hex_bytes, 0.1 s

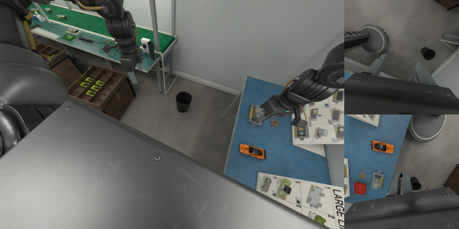R 399 455 231, -1 100 0, -99 -1 -11, 8. L -170 397 445, 0 100 0, 16 0 99, 80. Base. Camera 1616, 0 87 49, 100 0 0

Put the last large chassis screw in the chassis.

800800800800800800FFF80080080080080080045585C8007FF
